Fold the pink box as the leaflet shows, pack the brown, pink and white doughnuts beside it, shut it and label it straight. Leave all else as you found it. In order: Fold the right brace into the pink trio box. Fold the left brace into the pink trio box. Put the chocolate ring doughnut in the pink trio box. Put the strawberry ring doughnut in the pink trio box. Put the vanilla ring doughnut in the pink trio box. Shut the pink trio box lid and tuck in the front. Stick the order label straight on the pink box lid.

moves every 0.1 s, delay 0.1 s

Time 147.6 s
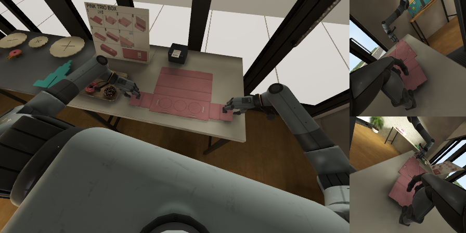C564 R579649329482598504404482519025t517517610i526572609m506544575r487540567e613589240 L440649356518598497403518518025t517484610i526428609m506456575r487460567e390580284 E519564

R488482502t500506497 L512484497t500494497
R484483502t500507496 L516484497t501492497
R480485503t500508496 L520485496499501499500t501491496
R478487504t500508497 L521487495t501491497
R477490504t501507498 L523490495t501492498
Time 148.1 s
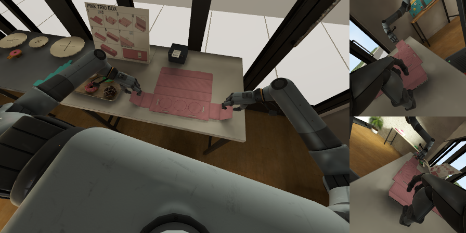C564 R574640330482598504404482519023t517518607i526572609m506544575r487540567e615587241 L445640356518598497403518518024t517483607i526428609m506456575r487460567e388576284 E519564

R476493504 L524494495t502493498
R479495504 L521496495t502494499
R496495500t501502501 L504496498
R516493497t501500502 L485493502t501499501
R532493494t500497502 L468493505t500502503e495490497
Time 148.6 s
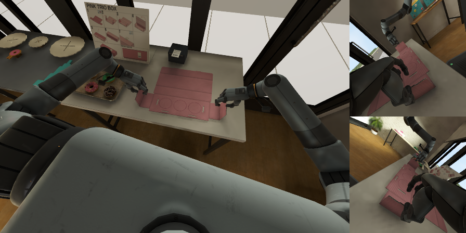C564 R565635332482598504404481519017t517525605i526572609m506544575r487540567e614587242 L453635354518598496404519519016t518474604i526428609m506456575r487460567e388576284 E519564

R538495492t500496502 L462495507t499505503e495489497
R526498495 L474498505t499505502
R510500499
R501500500
hold
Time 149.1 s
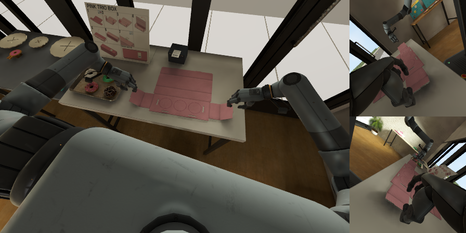C564 R579634329481598504404481519021t518521607i526572609m506544575r487540567e617584239 L440634356519598496404519518020t518479608i526428609m506456575r487460567e386572284 E519564

hold
Lt500502504i500496506m500500504r500500501
R500500500 Lt499511512i501485514m500497521r500501513
Lt499523515i502474514m500476541r500489539
Lt500528510i502473507m500445543r497453552
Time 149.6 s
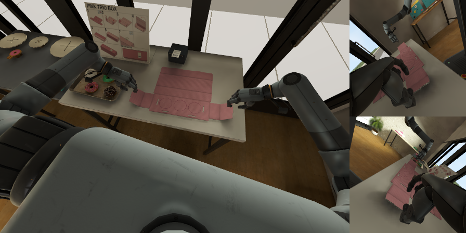C564 R578634329481598504404481519021t518521607i526572609m506544575r487540567e617584239 L440634356519598496404519519027t517483613i527422617m506457582r487461570e386572284 E519564

Lt501522502m500448526r495436538
Lm500463508r496453515
Li500498500m500482500r498478500
Lr499489498
hold
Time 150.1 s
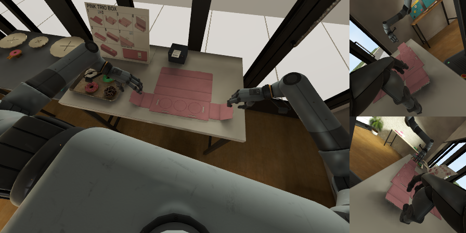C564 R578634329481598504404481519021t518521607i526572609m506544575r487540567e617584239 L440634356519598496404519519096t517512622i529394624m506397625r483401623e386572284 E519564

hold
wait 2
Rt500499500i500500501
Rt499497504i500504506m500500505r500500501
Rt499488513i501515514m500504522r500498515
Rt499476515i502527514m500526543r500511540
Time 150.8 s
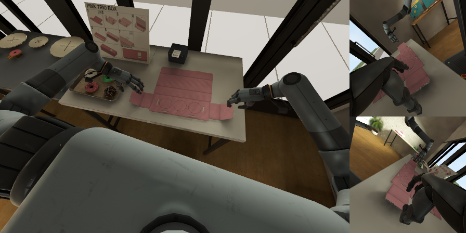C564 R578634329481598504404481519024t517519610i526575613m506544579r487540568e617584239 L440634356519598496404519518096t517512622i529396624m506393625r482393621e386572284 E519564

Rt500472509i502525507m500551542r497550552
Rm500557524r495566536
Ri501506499r495553512
Rt500495499i500504499m500517499r498522499
Rr499508498
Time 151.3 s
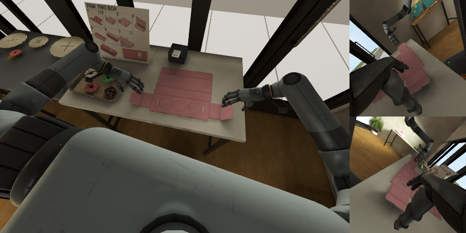C564 R578634329481598504404481519096t517489622i529605624m506604625r482602622e617584239 L440634356519598496404519518096t517512622i529396624m506393625r482393621e386572284 E519564

Rm500502500
hold
Rr500501500
hold
R501500499500501500500t500503501i500497501m500497500r500496500 L504500499501500501500t500491502i500502501m500503500r500503500
R505501497499506501500t500508502i499492501m500491500r501491500 L523499495501500505500t500485502i499508501m500508500r501508500
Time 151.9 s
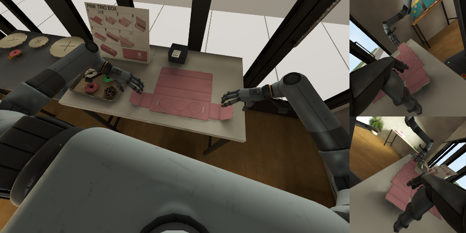C564 R579634329481598504404481519096t516487622i529604624m506607624r482607621e617584239 L440634356519598496404519518096t517512622i529396624m506393625r482393621e386572284 E519564

R510502495498511503500t500511501i499489500m500488500r501488500 L544499491502500511500t499483502i499511501m500511500r501512500
R514503494497514504500t500511501i499491499m500488500r501488500 L555501490503500513500t499487500i499511500m500511500r501512500
R515503493497515503500t500512500m500488500r501488500 L555505490503500513500t500489500i499509500m500511500r501512500
R513503493497515503500t500512500i499494499m500488500r501488500 L552515490503500513500t500494500i499509500m500512500r501512500
R512502494497514503500t500512500i499489500m500488500r501489500e504495481 L546524491503500512500t500493500i499510500m500512500r501512500
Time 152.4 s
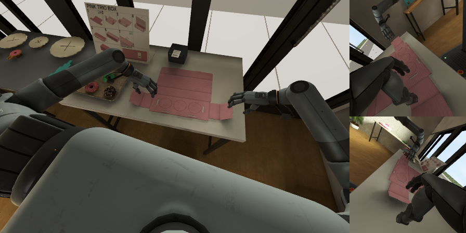C564 R584635326478597504411478541071t517503624i528591625m506589624r484589621e618584232 L463635352498600500402498519064t517491624i527411625m506409625r484411621e388572289 E519564

R512503494497514503500t500502500i500497500m500499500r500496500e504494482 L533526494502500508500t500498500i500503500m500506500r500503500
R512504493497514503500t501513500i499492500m500497500r500496500 L520524497501500505500t500489499m500499500r500501500
R511505493497514503500t500503500i500496500m500497500 L510523498t500501500i500501500m500502500r500502500
R509506495497514503500t500503500 L504520499t500497499i500503499m500503499
R507509496498511504500t500509499i500494500m500496500 L500512499t501485497i499512498m500509498r500503500
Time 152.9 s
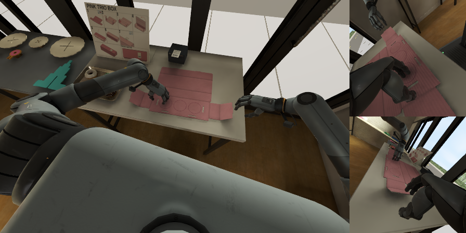C564 R590637323474596505427477564048t517515624i527580625m506581625r484580621e619582222 L476648349486599502403486519049t517484624i527419625m506418625r484419621e396581297 E519564

R506512497499507504500t500499500i500499500m500499500 L497510500t502471493i499516498m500511498
R504515499499506505500t500498500 Lt500505501i500501501m500500501
R502516500498506505500 Li500496502
R501516499498506504500i500501500 Li501491502
R501515499499505504500 Li501491502m500495501
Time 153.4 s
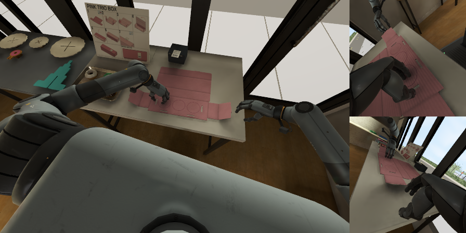C564 R592644322466594507439473574047t517515624i526578625m506579625r485579621e617584218 L477648350488599502403488519039t517481624i526427624m506424624r485421621e397582297 E519564

R500510500499503503500 Li501490501m500496501
L497509500i501490501m500496501
Li501489501m500496501
Li501488501
Li501488501m500496501
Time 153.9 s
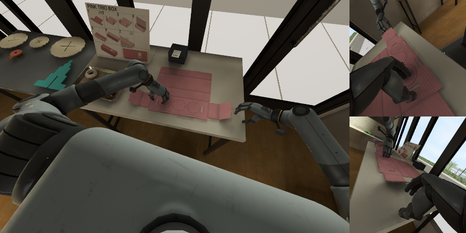C564 R592647321463593507442471577047t517515624i526578625m506579625r485579621e616587217 L477648350488599502403488519045t517485624i526425624m506422624r485421621e397581297 E519564

Li501487501
R502501502 Li501487501
R502501503 Li501486501
Li501486501
R500501502 Li501485501
hold
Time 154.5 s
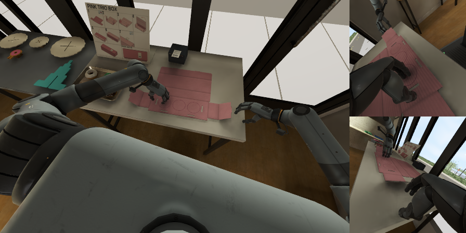C564 R593647322464593507442472576048t517515624i526578625m506579625r485579621e616587218 L477648350488599502403488520046t517485624i526424625m506421624r485421621e397581297 E519564

Li502484500m500497501
R489499504500500501500 L499510499500499502500
R468496507501500503500 Li502483500
R460493509501500506500
R467491507501500508500 Li502482500
R477491506501500508500e497504501
